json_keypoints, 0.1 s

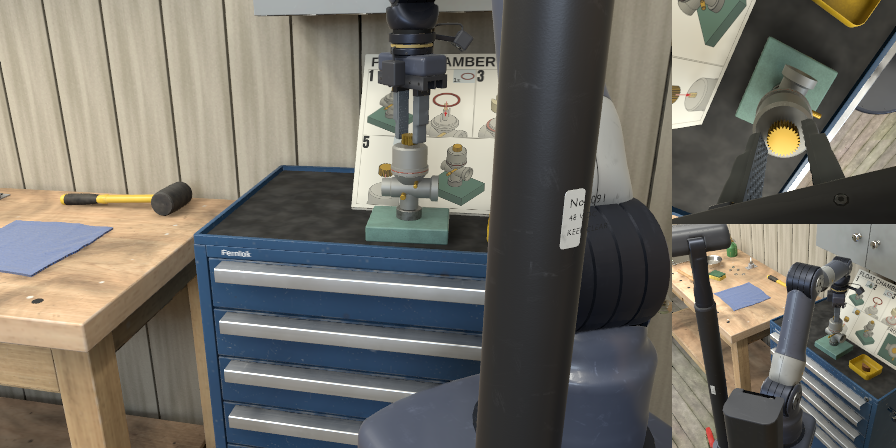R 534 -92 166, 1 -1 -100, -98 -18 0, 33. Base. Camera -320 378 366, 87 -35 -34, -38 -93 -2
{"arm": {"points": [533.4, -91.6, 285.6, 560.1, -87.6, 165.8, 508.1, -97.1, 165.5]}, "base": [0.0, 0.0, 0.000]}

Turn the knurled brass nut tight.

{"arm": {"points": [533.1, -92.0, 286.1, 555.2, -76.6, 166.2, 512.9, -108.3, 166.0]}}
